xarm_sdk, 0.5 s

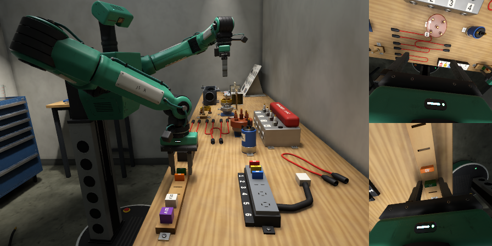R 442 -448 32, 0 -1 -100, -100 -1 0, 44. L 589 19 296, 0 0 -100, 0 -100 0, 110. Base. Camera 581 -1149 377, -16 95 -26, 99 15 -7
right.set_servo_cartesian([441.6, -448.1, 31.5, 179.9, -0.4, -89.7])
right.set_gripper_position(339)
left.set_servo_cartesian([589.0, 18.7, 296.4, -179.9, 0.1, 0.0])
left.set_gripper_position(850)
base.move(0.0, 0.0, 0.0)

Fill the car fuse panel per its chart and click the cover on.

right.set_servo_cartesian([441.7, -447.5, 31.9, 179.8, -0.3, -89.4])
right.set_gripper_position(0)
left.set_servo_cartesian([588.8, 18.7, 296.5, -179.9, 0.2, 0.0])
